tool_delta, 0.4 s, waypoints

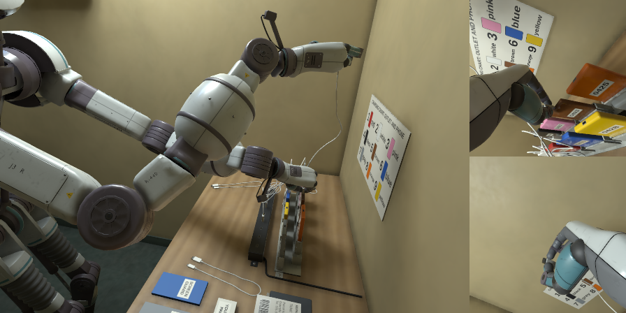R 282 58 756, 62 1 78, 78 1 -62, 2, tips 24 42 133, 27 73 136, 9 56 78. L 246 505 792, 28 75 60, -96 24 16, 0, tips 19 -49 152, 24 -70 155, 9 -55 79. Base. Camera 718, 1 44 90, 100 -2 0

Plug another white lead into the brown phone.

R500501501500500500498t501508496i501493496m500500500 L507504509501500498500t504483494i504521492m500500500 B500500500
